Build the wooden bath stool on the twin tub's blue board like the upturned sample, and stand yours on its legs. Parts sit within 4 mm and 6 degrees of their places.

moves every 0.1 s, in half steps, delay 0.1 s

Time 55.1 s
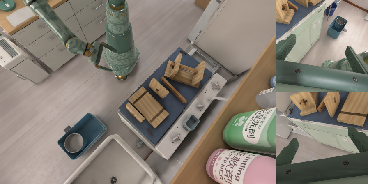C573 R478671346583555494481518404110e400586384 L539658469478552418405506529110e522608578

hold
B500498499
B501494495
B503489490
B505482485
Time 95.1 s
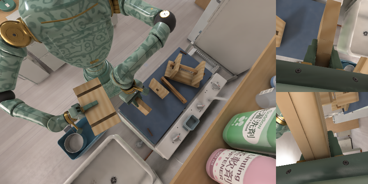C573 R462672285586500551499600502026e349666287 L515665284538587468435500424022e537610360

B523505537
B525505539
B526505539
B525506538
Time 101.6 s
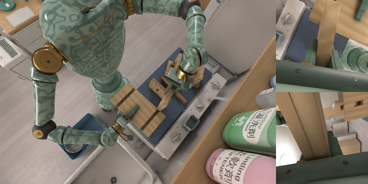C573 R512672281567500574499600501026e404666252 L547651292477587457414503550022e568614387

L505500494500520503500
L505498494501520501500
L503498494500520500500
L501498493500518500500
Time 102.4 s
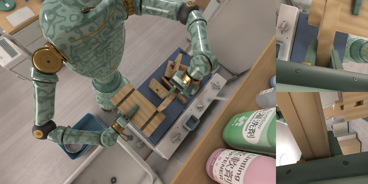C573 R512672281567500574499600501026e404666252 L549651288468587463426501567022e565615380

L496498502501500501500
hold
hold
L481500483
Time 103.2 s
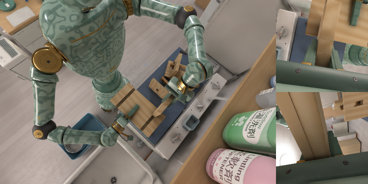C573 R512672281567500574499600501026e404666252 L542651280467587464426500567022e562615373

L454500453
L454500453
L454500453501500501500
L458500457
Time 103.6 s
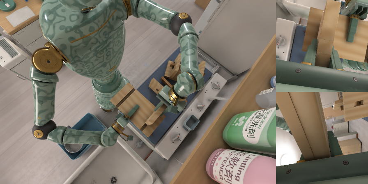C573 R512672281568500574499600502026e404666252 L533651270467587464426500567022e555614363

L463500464
L476500479
hold
hold
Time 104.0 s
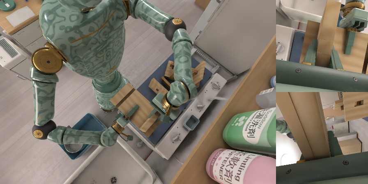C573 R512672281568499574499600502026e404666252 L527651263467587464426500567022e548614355

hold
L499500501500500500528
hold
hold
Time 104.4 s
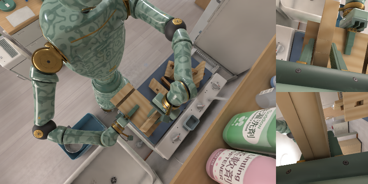C573 R512672281568500574499600502026e404666252 L527652263467587464426500567047e548614355

hold
hold
hold
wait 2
L509476514
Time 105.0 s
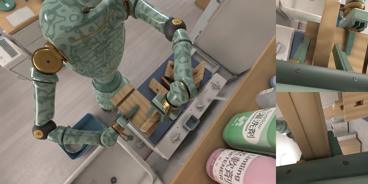C573 R512672281568500574499600501026e404666252 L527652263467587464426499567050e548615355

L523452529
L536430541
L541426547500498500505
L537448552501488501500
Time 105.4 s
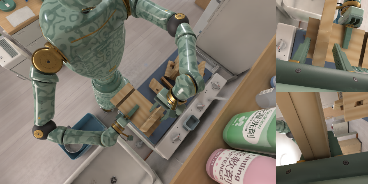C573 R512672281568500574499600502026e404666252 L531643268467587464426500567050e550610359

L530482554503476500500
L520518550506468500500
L511540545506464500500
L506550541504464501500
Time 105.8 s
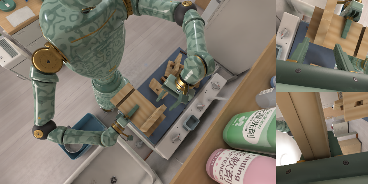C573 R512672281568500574499600502026e404666252 L538639279473588461417499555055e558607371

L506552541504464501500
L508552542506462500500
L507550544506462500500
L507550544506464500500
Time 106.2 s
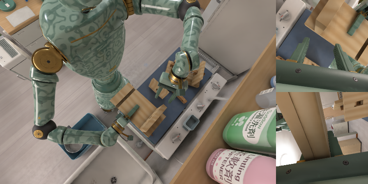C573 R512672281568500574499600502026e404666252 L540650287484589458405497530055e565610381

L508550542506464500500
L508550542506462500500
L508550545506462500500
L507550544506462500500
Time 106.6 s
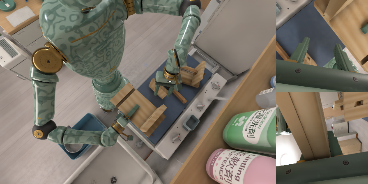C573 R512672281568500574499600502026e404666252 L541661296495591458400496504055e568613388

L507550544506462500500
L508552545506462500500
L508552545504464498500e505508515
L507550544504464498500
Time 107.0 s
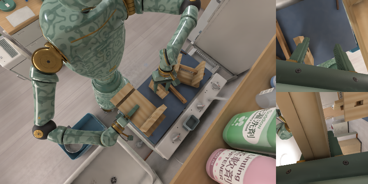C573 R512672281568500574499600502026e404666252 L543672305506592461403497476055e570616392

L505548545506462500500
L505550545504462501500
L507550546506464500500
L507550546506464500500
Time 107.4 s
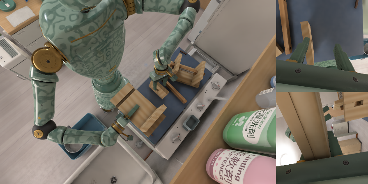C573 R512672281568500574499600502026e404666252 L545682314516593467413498451055e571619395

L507548544504464498500
L503538535503472500500
L501528525503480500500
L501514514503488500500
